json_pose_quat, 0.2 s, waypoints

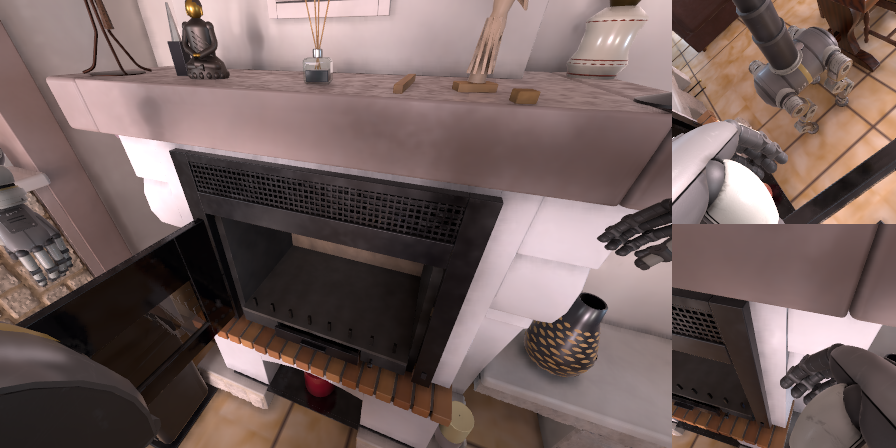R 487 -215 1293, -20 58 -79, 96 -7 -29, 68, tips 13 -1 105, 18 79 105, 3 80 106, -11 80 102, -23 77 91. L 263 682 1162, -8 36 -93, 10 93 36, 69, tips 13 2 105, 18 -80 106, 4 -80 105, -10 -81 102, -24 -81 89. Camera 121 31 1503, 77 29 -56, 35 -94 0
{"right": {"position": [0.487, -0.215, 1.293], "rotation": [0.301, -0.720, -0.614, -0.118], "gripper": 0.068, "thumb": [0.013, -0.001, 0.105], "index": [0.018, 0.079, 0.105], "middle": [0.003, 0.080, 0.106], "ring": [-0.011, 0.080, 0.102], "little": [-0.023, 0.077, 0.091]}, "left": {"position": [0.263, 0.682, 1.162], "rotation": [0.046, -0.040, -0.981, -0.184], "gripper": 0.069, "thumb": [0.013, 0.002, 0.105], "index": [0.018, -0.080, 0.106], "middle": [0.004, -0.080, 0.105], "ring": [-0.010, -0.081, 0.102], "little": [-0.024, -0.081, 0.089]}}

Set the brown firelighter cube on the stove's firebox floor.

{"right": {"position": [0.487, -0.215, 1.302], "ring": [-0.011, 0.079, 0.102], "little": [-0.023, 0.080, 0.089]}, "left": {"position": [0.264, 0.682, 1.172], "ring": [-0.010, -0.082, 0.102], "little": [-0.023, -0.081, 0.090]}}
